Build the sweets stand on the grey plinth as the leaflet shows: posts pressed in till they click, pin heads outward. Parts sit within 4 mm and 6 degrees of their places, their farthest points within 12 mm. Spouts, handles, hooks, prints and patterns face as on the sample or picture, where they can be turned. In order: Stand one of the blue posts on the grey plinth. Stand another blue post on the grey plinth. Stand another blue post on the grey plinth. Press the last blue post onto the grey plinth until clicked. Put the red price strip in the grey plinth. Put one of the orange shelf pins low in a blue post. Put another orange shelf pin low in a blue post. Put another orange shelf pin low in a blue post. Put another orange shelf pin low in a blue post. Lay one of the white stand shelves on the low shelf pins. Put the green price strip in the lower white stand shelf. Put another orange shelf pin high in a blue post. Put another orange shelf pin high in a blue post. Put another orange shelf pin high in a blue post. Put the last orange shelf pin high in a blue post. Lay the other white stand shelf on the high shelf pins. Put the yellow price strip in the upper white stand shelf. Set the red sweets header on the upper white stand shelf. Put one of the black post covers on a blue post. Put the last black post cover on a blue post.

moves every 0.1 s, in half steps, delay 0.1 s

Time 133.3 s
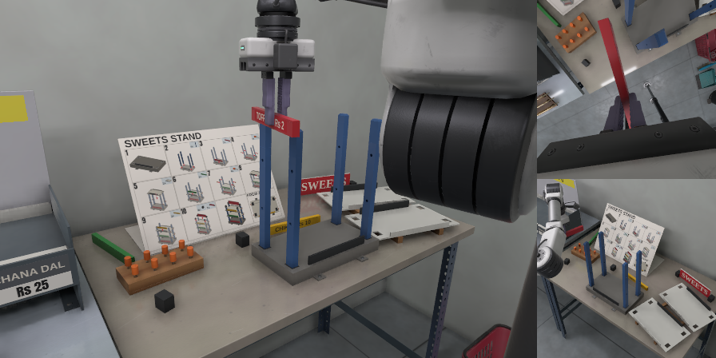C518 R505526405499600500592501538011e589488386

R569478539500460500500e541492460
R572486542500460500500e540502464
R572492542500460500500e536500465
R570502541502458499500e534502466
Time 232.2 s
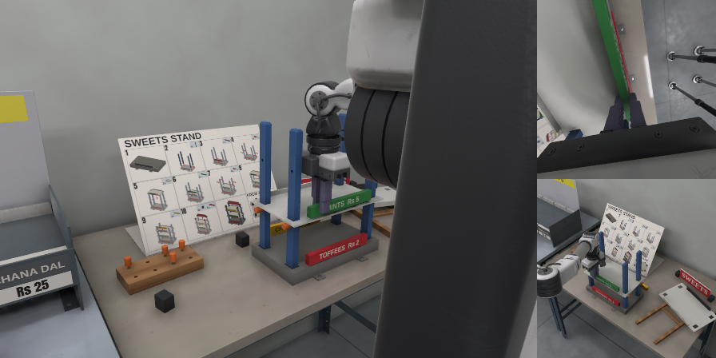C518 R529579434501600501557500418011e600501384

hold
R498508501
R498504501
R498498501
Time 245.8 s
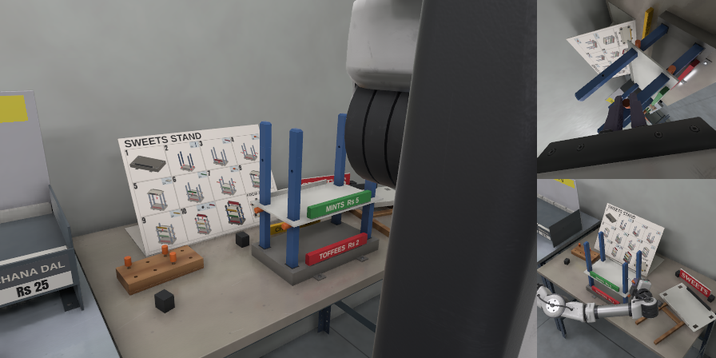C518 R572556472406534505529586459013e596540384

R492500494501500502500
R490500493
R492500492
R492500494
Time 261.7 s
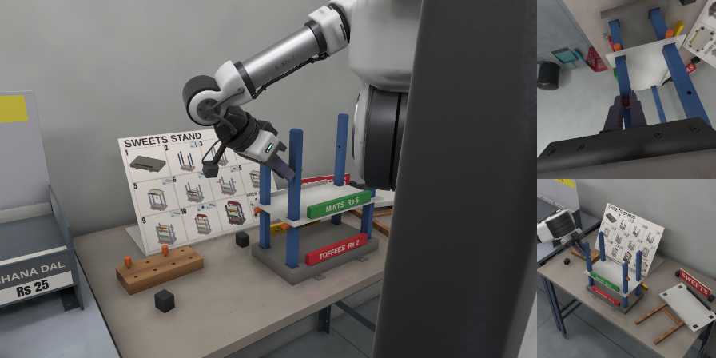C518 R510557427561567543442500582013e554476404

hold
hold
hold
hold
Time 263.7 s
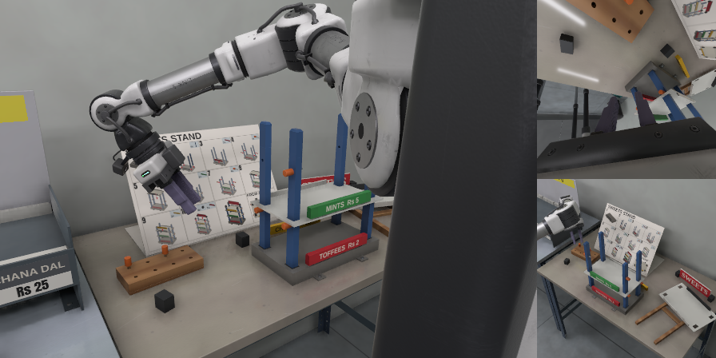C518 R462573424555583508510485598030e515493412

R434538502497540511500
R434540502494540510500
R436540501494538508500
R437540503494538508500
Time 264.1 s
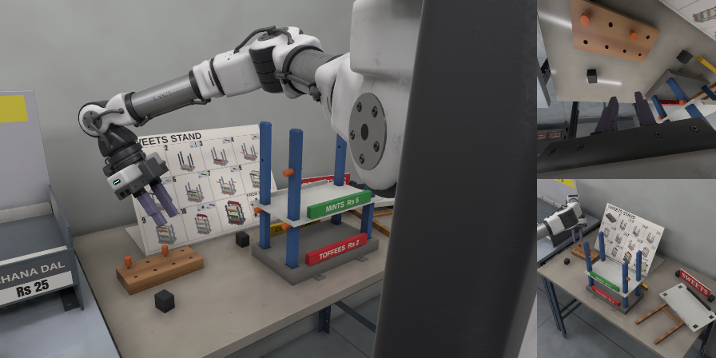C518 R448581424549587490538490592030e505502411

R438540503493538506500
R440540502491540505500
R442540502491536505500
R447540504493528504500
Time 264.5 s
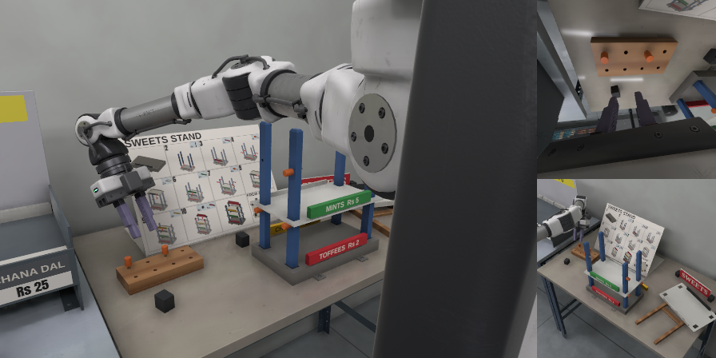C518 R436589425541587472562496579030e494513408

R455536504496518501500
R470530504498510501500
R482522503
R492512502501502502500
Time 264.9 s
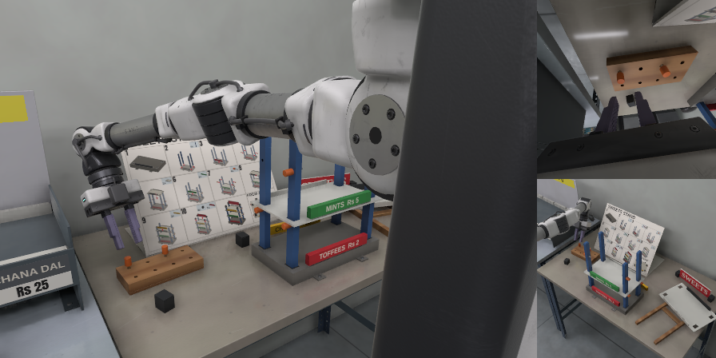C518 R428596425536586465571499571030e483523401

hold
hold
hold
hold
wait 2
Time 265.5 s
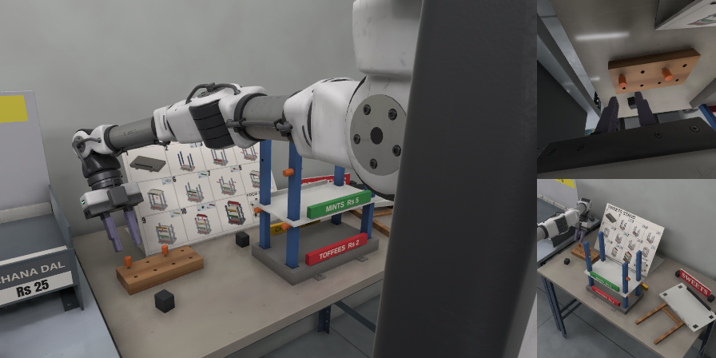C518 R428597426535587465571499570030e481524400

R500516500
R499530498
R499540498
R499536498
R500528500
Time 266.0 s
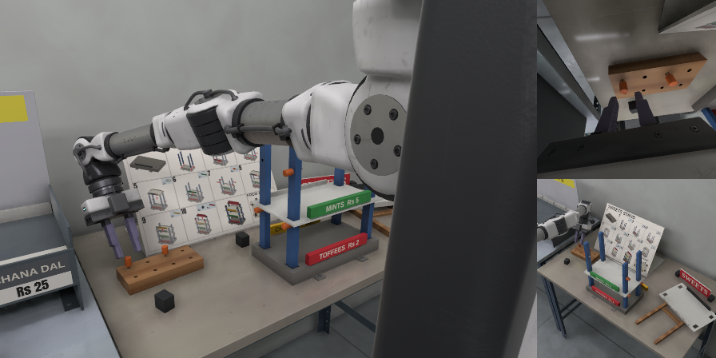C518 R428602425535587465571499570030e480527399

R500520500
R501510502500500500500
R500504500
hold
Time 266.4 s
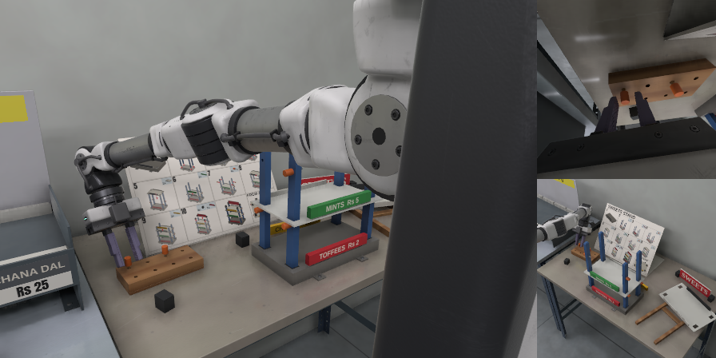C518 R428606425535587465571499571030e479530397

R499500498500500500470
hold
hold
hold
hold
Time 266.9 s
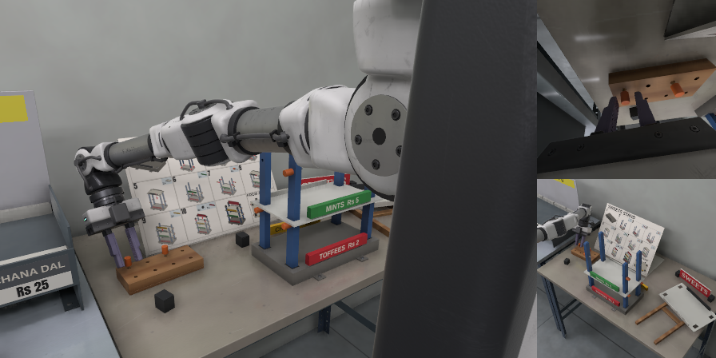C518 R428606425535587465571499571023e479530397

hold
hold
hold
R500490500
R500480500
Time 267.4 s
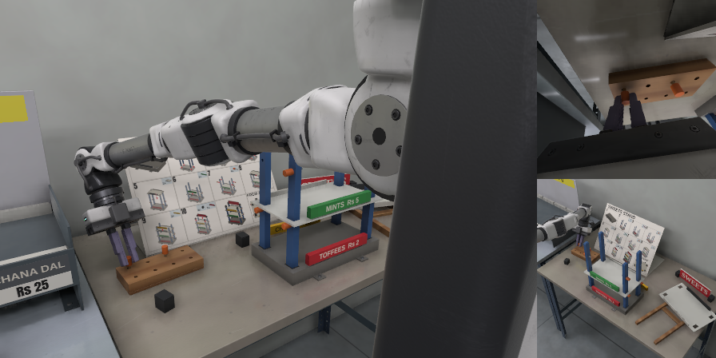C518 R428606425535587465571499571012e479530397

R501468502
R502462501
R512454507505504495500
R526450511512508490500
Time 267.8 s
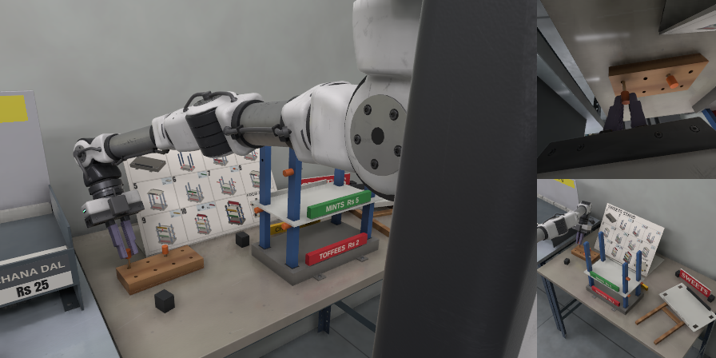C518 R428602425535587465571499570012e481526399

R534456518521512486500
R534466518529516484500
R530474517531518483500
R527478515533520483500
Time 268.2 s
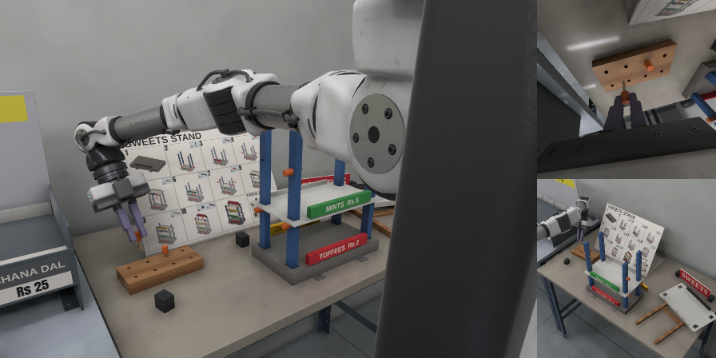C518 R433592428541588474576484564012e487517404

R527478515533520483500
R527478515533520485500
R528478517532518487500
R527478515532518489500
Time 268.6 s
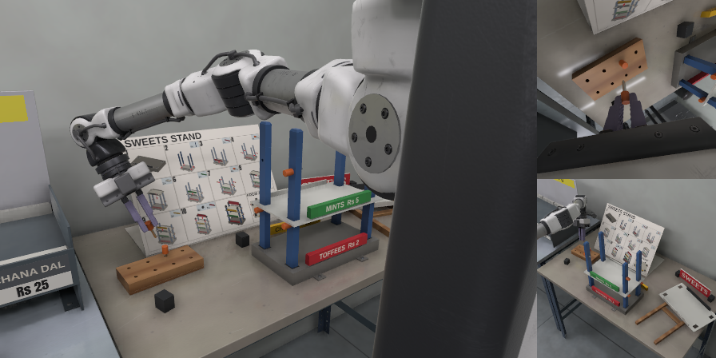C518 R439587431548587488580462546012e491510406

R527476515535518490500
R529476515535520490500
R530478517535520492500
R528478517536520494500
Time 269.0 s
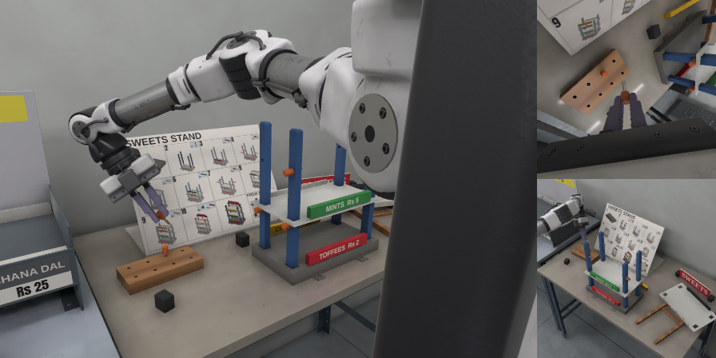C518 R445583434554584501581448525012e494503407

R530478517536520494500
R529476515534518497500
R530478517534518497500
R530478517535518499500
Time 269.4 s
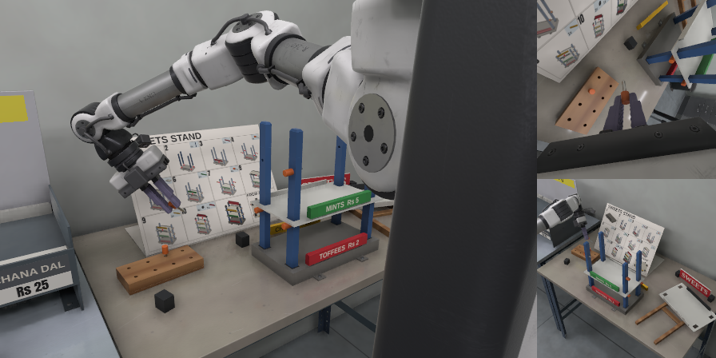C518 R451578438558580514581441499012e497496407

R530480517535520500500
R531480516537518500500
R531484516536518502500e522484504
R533486516536518502500e527492507
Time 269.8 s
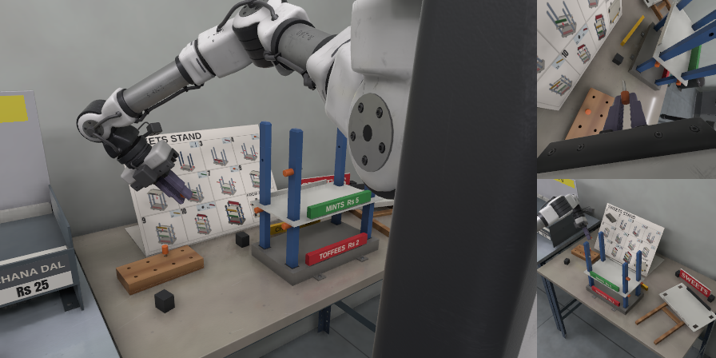C518 R457574441561575526579444474012e499490406

R535488515537518504500
R534488511537518504500
R536486509537516506500e523482502
R537486504536516509500e534494509
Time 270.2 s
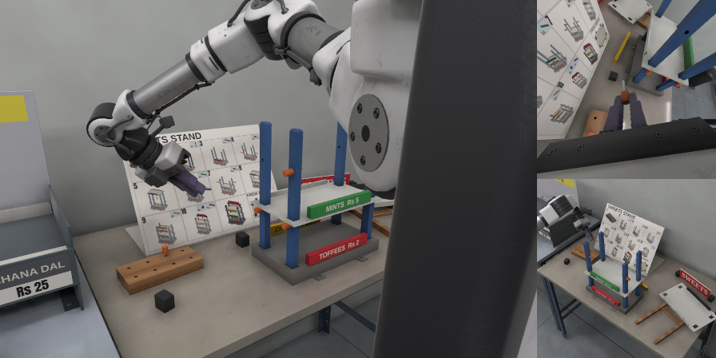C518 R463572443563569535576454454012e504487407

R535484500536516509500e534494509
R533482499536516511500
R532478497536516511500
R532476497535516513500
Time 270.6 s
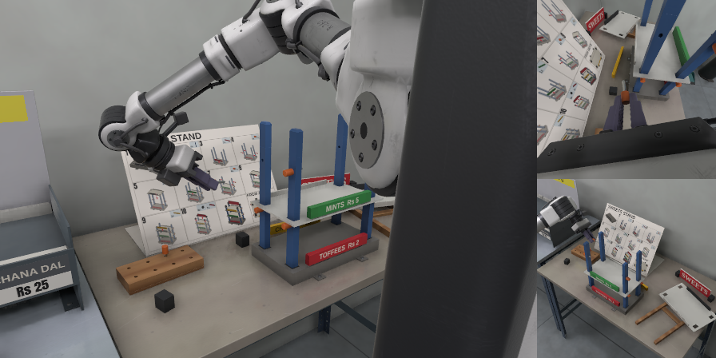C518 R471568444564562546571475434012e510485408

R532476497535516513500e524482497
R533476499535514513500e535498507
R531476498535514513500e535498507
R533474499533514516500
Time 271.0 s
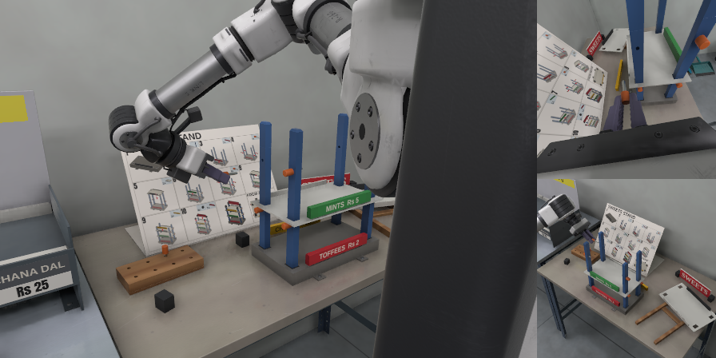C518 R477563443564555554565499424012e515482408

R533476499529512515500
R534478501524510512500
R532482504516506506500e529488498
R526486505507504504500e530498502
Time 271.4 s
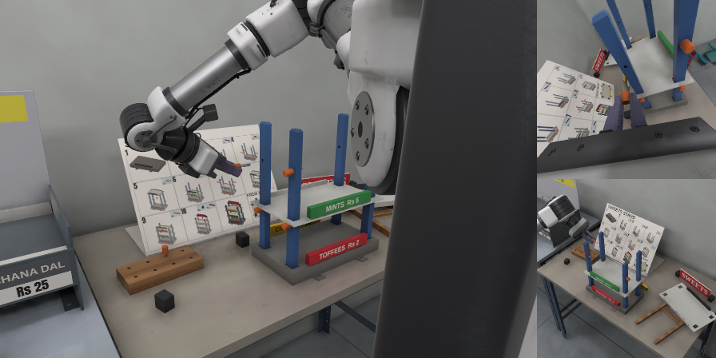C518 R484558443563549560557522421012e521479408

R518492505502502501500e527508507
Re519512507
hold
hold
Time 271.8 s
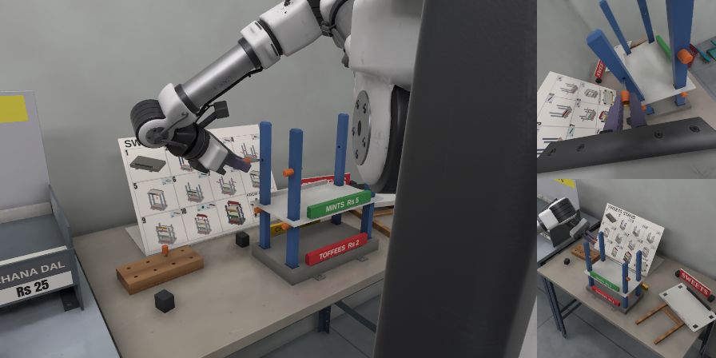C518 R488556444564548560555526421012e526479409

hold
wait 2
R502500501
R507502504501500502500
R510502506
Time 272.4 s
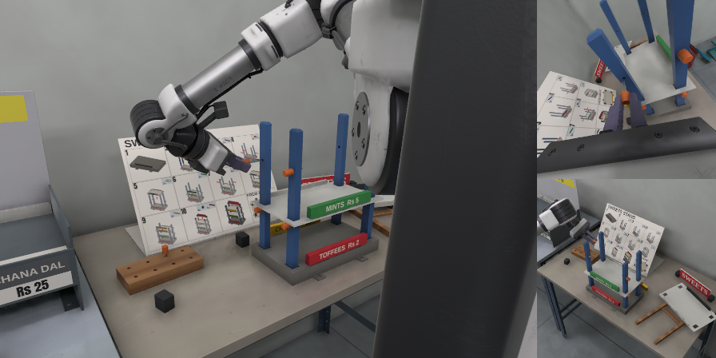C518 R488557444564548560556526421012e526480409

R510502506501498502500
R508502506
R510502506
R510500507
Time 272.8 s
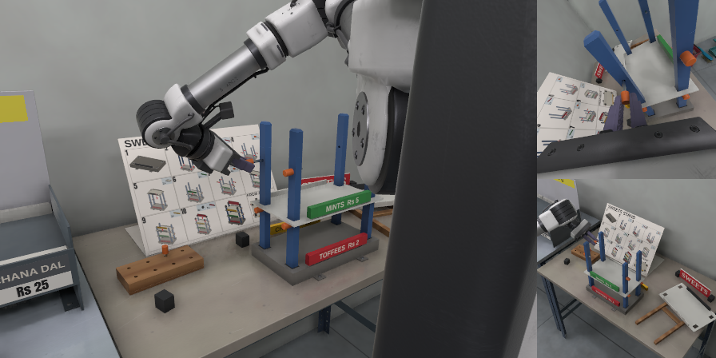C518 R490557445563548561556527421012e529479409

R510500507
R508500508
R508500506
R510500506
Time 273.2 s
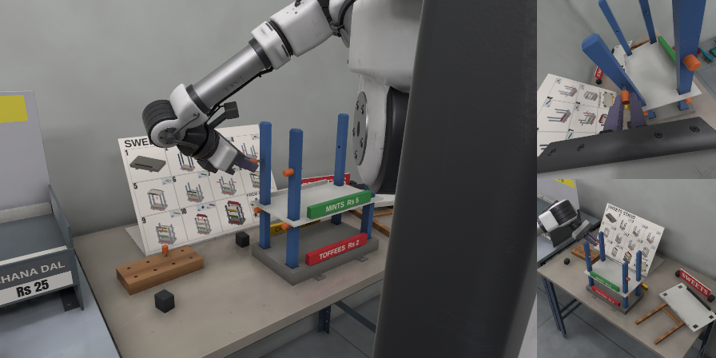C518 R492557447563549561556527421012e530479409

R510500507
R510500507
R508500508
R508500506
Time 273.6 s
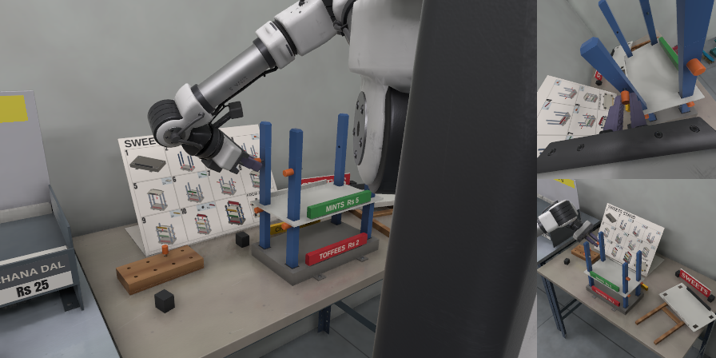C518 R494557448563548561556527422012e532478408

R508500506e514510504
R507500504e516514506
hold
hold
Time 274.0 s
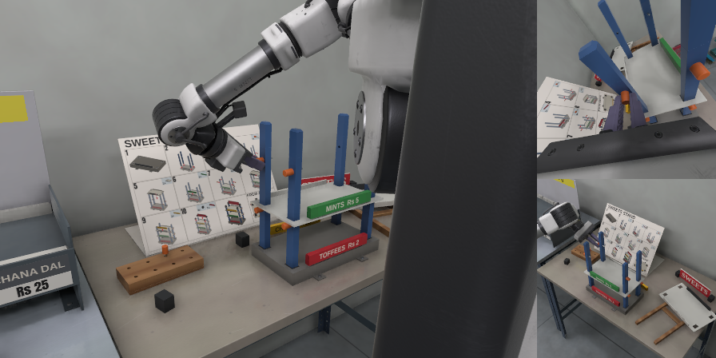C518 R495557449562549561556527421012e534480409

R503500503500502500518
hold
hold
hold
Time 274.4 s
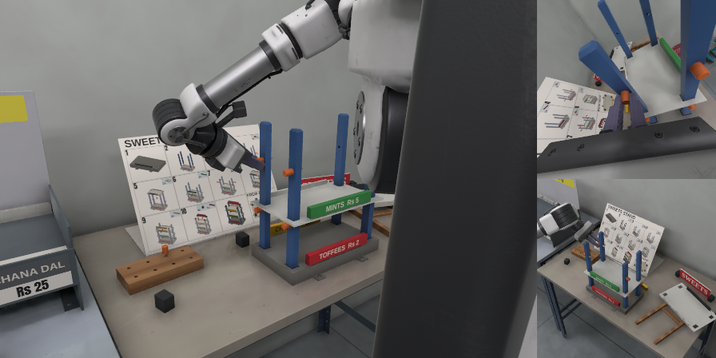C518 R495557449563549561555527421012e535480409

hold
hold
R499498496
R487490485
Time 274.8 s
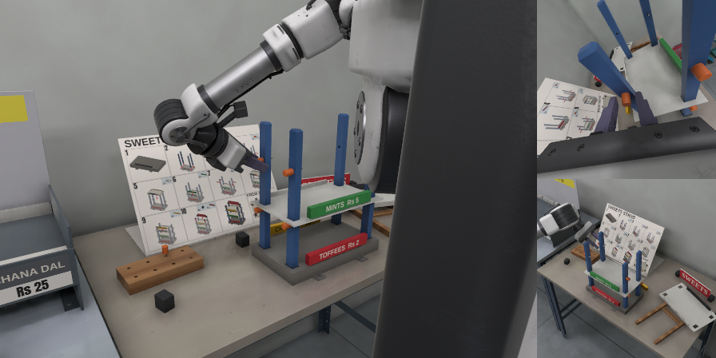C518 R496557450563549561555527421030e535480409

R470482475500498500500
R442486472498494501500
R422498472496490499500
R419512471489480499500
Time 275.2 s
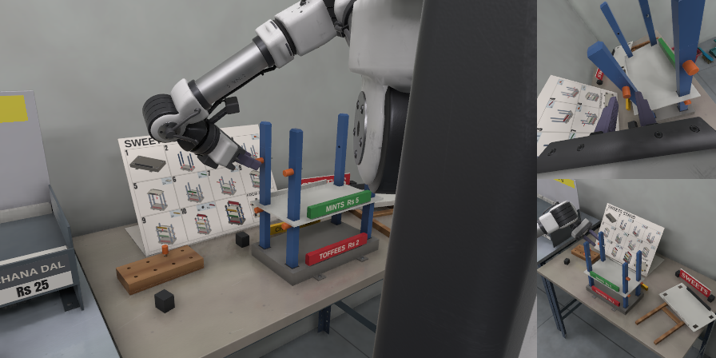C518 R490555446562549561557527422030e531479409

R431520469485470498500
R447528467485464498500
R455536465485462498500
R455544473484460496500
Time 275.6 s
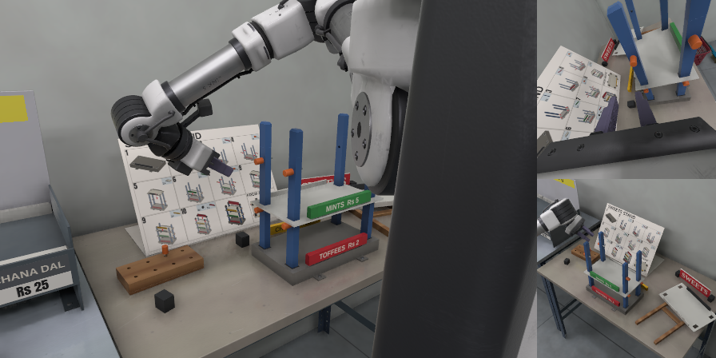C518 R476558440551554567570519432030e523482409

R454548484486460496500
R450552493488460495500
R450552499489462497500e502544516
R450552506490462494500e502546516
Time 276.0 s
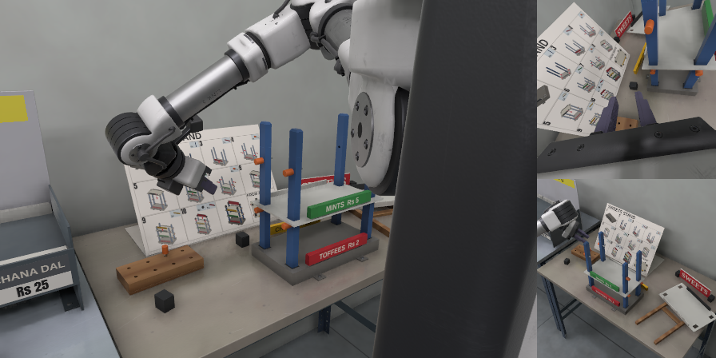C518 R466567436533559574587511452030e521485410

R451552512492460494500e499538511
R449550512495460495500
R451550512495460495500
R452552513496460495500
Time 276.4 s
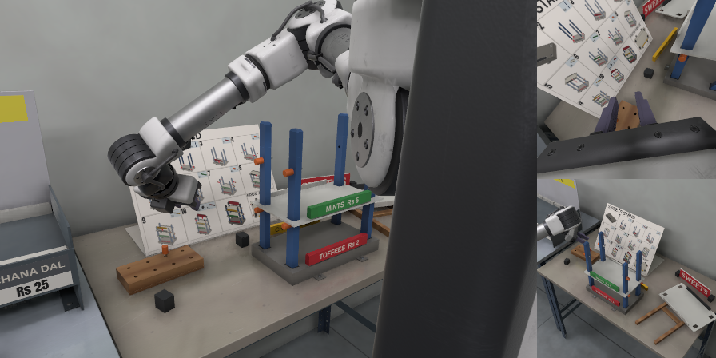C518 R456578438515563577597505477030e520493413

R452552513498460494500
R454552515500468494500
R460550513499476496500
R472542510499488498500
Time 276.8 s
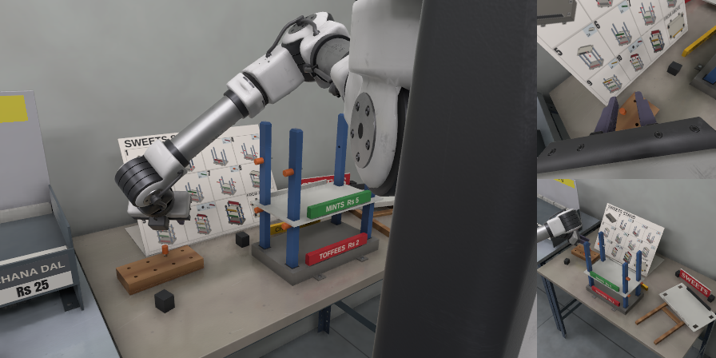C518 R446588441497563577600500503030e518498413

R483532507
R492518502e487510499
R498508501
hold
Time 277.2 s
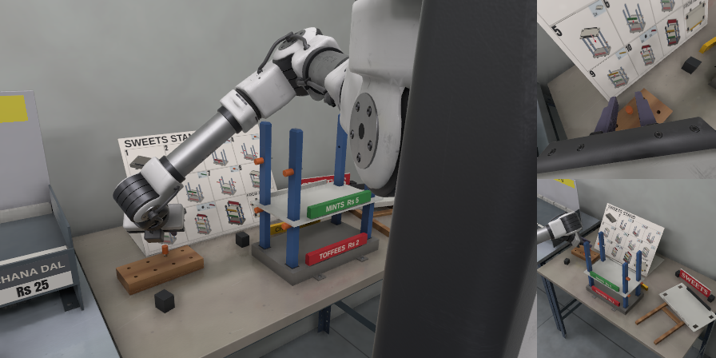C518 R442595442494564577600499508030e515503414

hold
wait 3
R498514499500498500500
R497530497499498502500
R497540497
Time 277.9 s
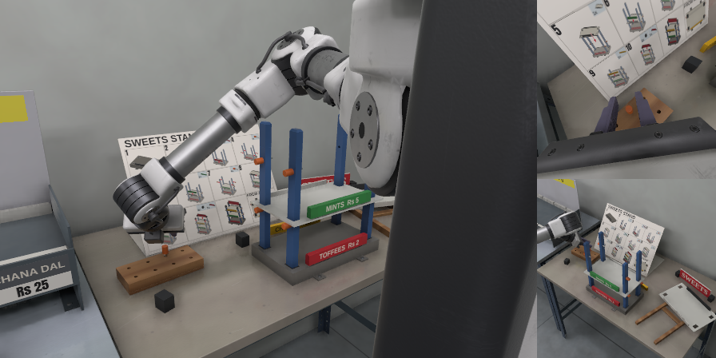C518 R442596442494564577600500508030e514503414

R499538498
R500530500
R500520500
R500510500
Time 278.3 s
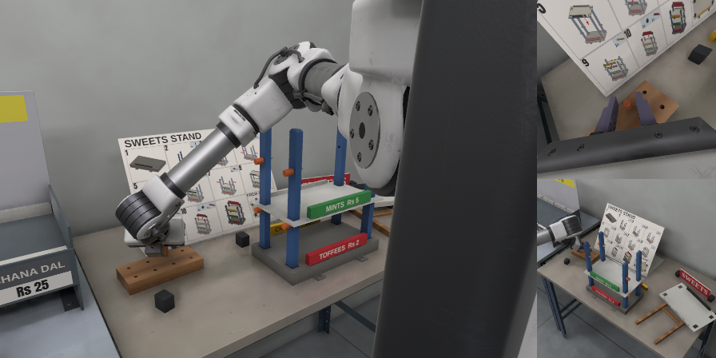C518 R442603442493564576600501509030e513509414

hold
hold
R500498500500500500470
hold
hold
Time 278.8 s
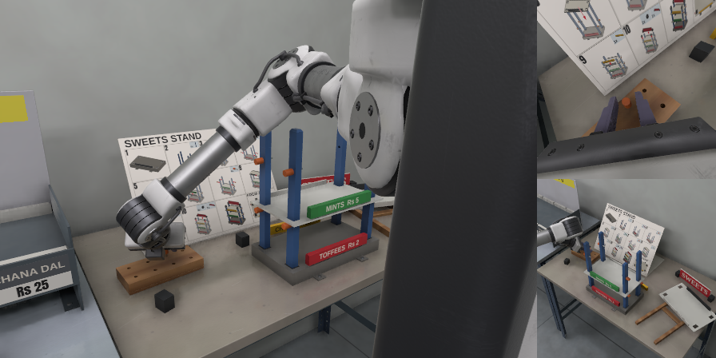C518 R442605442493564576600501509030e513510414

hold
hold
hold
hold
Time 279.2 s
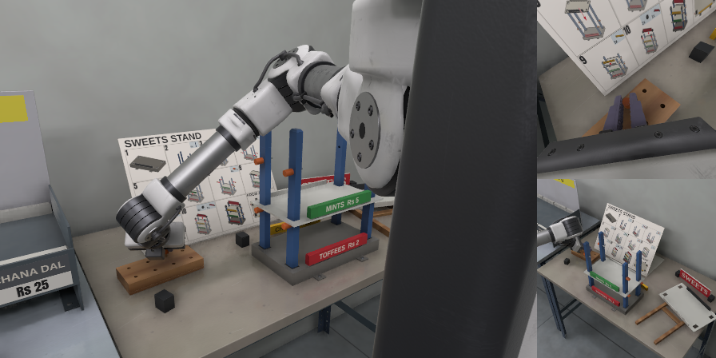C518 R442605442493564576600501509012e513510414

hold
R500492500
R500482500
R500470500e501472498
R499460498
R502446491498500501500
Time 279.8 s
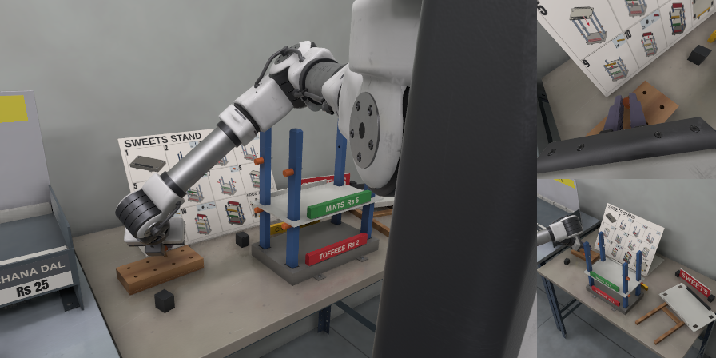C518 R442602442493564576600501509012e514507414

R504434484494500502500
R505422474486502508500
R507418465475502513500
R507418459467504517500
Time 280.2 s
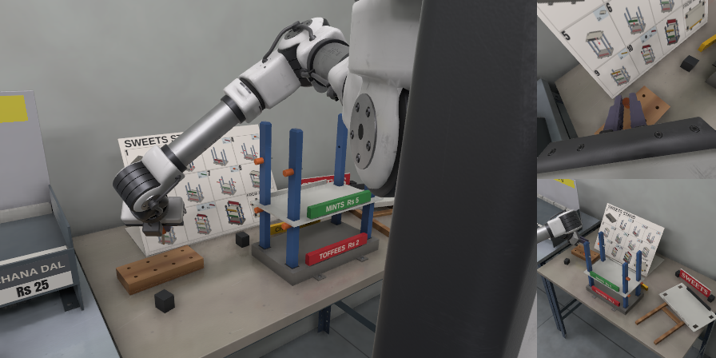C518 R442589439491567574600504509012e519497413

R505422459465504516500e583474500
R505422457463506517500e579488499
R505424457461506517500
R504424455463506515500
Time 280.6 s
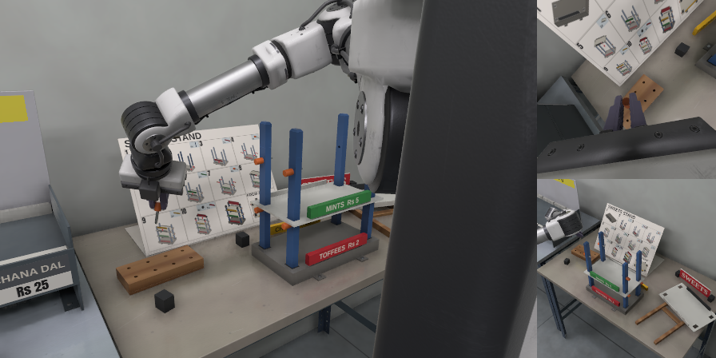C518 R443572430484581556599517503012e534490413

R504424453462506513500
R503422451462508513500
R504424453461508511500
R502432456465508510500
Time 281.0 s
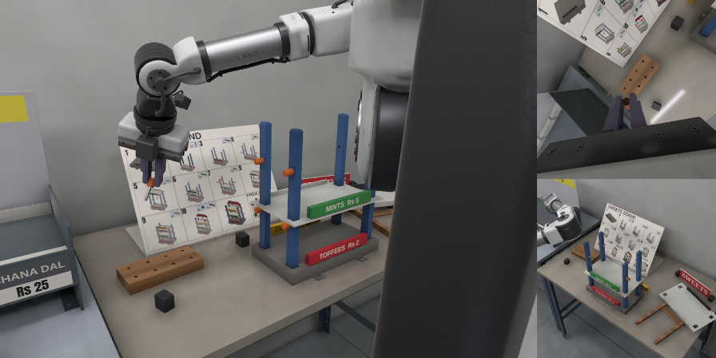C518 R444557420477591534596527493012e545487411

R499444461469506507500
R500460469476506505500
R498472480484504502500
R499486488
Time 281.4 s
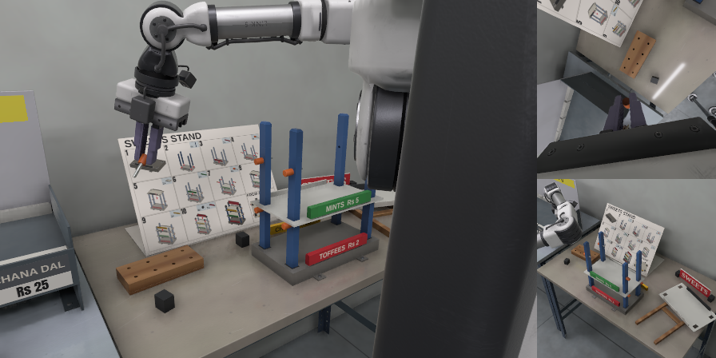C518 R444545413473595517594529483012e550486410

hold
hold
hold
hold
hold
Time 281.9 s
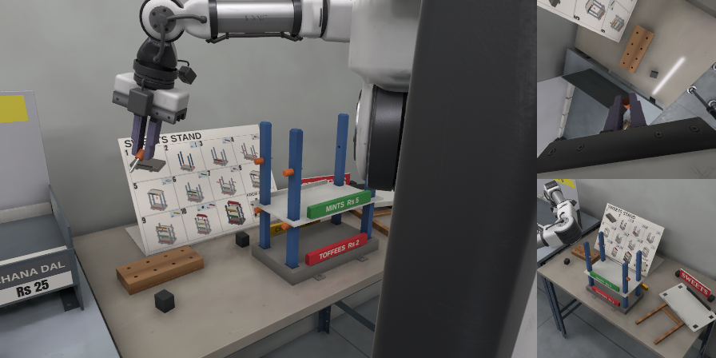C518 R444543411473595513594529480012e550486410

B501499500
B502496498
B504492495
B507488492
B510483490
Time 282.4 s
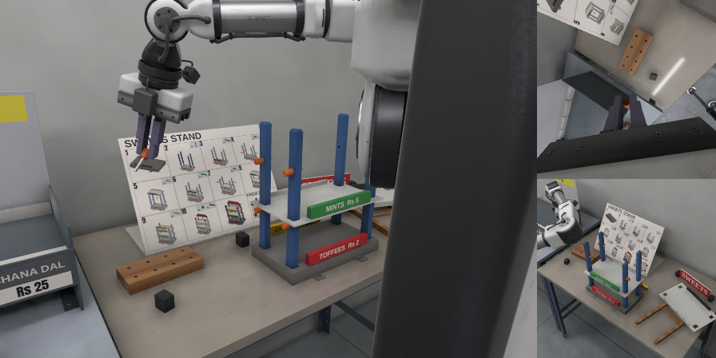C518 R446543414473595513593529480012e551486411

B512479488
B514475485
B516471483
B518468481
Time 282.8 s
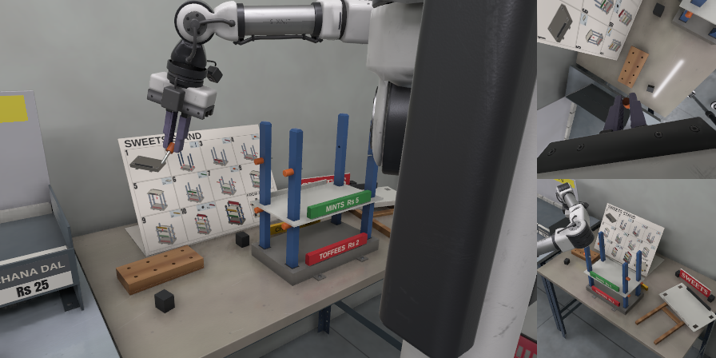C518 R456543428473595514593529476012e559486420

B520465479
B521462477
B522459476
B523457474
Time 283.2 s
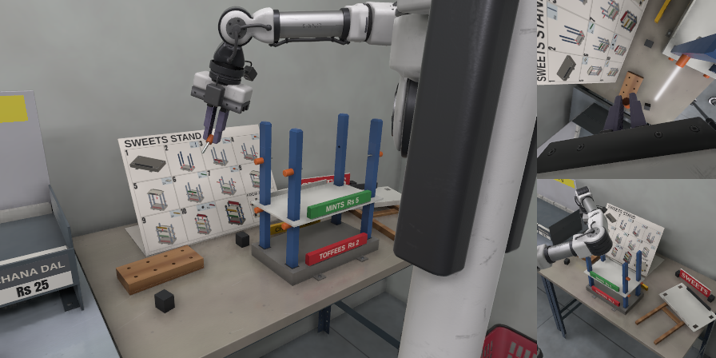C518 R472543449474595516591529471012e575486435

B525455473
B526453472
B526452472
B526452472
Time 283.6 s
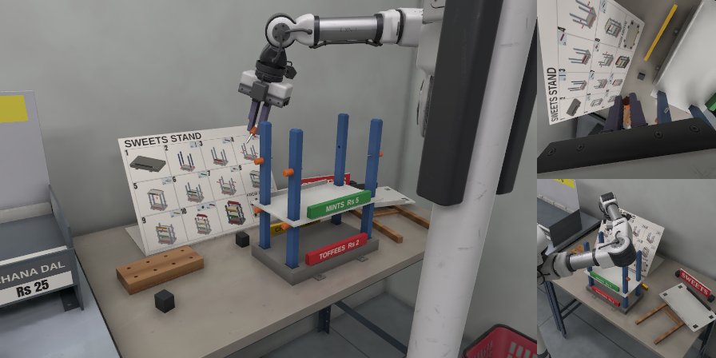C518 R495543475476595518588529464012e596486452

B526452472
B526452472
B526453472
B525454472
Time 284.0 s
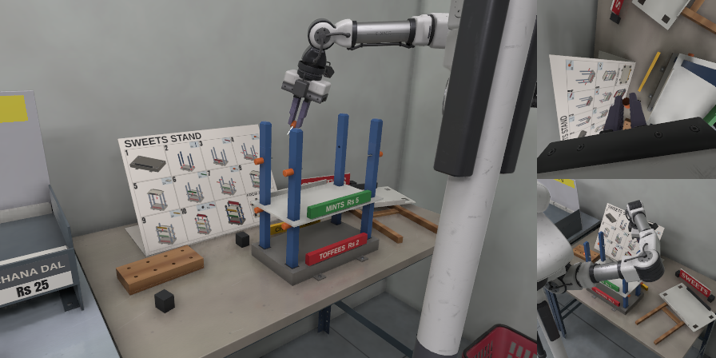C518 R521543500477595519585529457012e620486469

B524455473
B523457474
B522459476
B521462478
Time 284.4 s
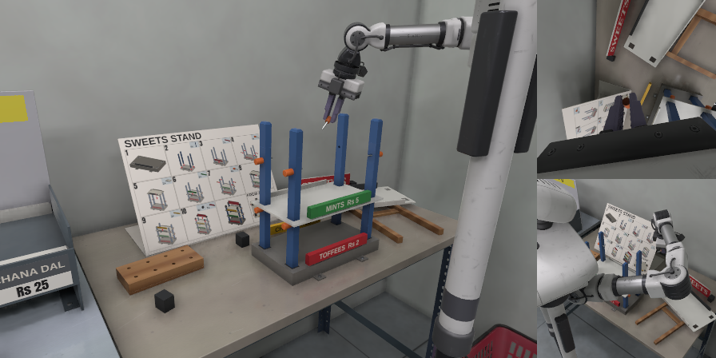C518 R547543521478595521582529451012e643486483

B520465480
B518469481
B516472483
B513476485
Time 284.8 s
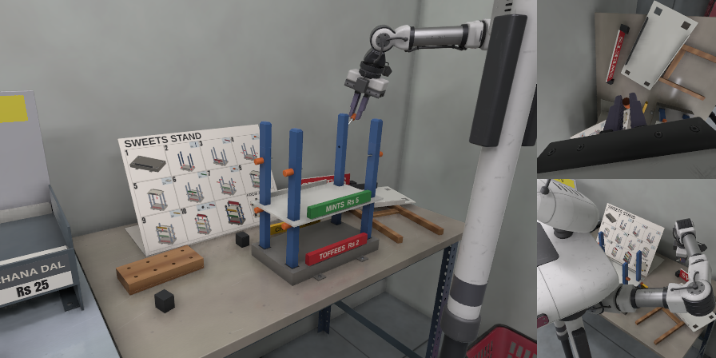C518 R568543536480595522579529446012e663486493

B511480488
B509484490
B507488493
B504492495
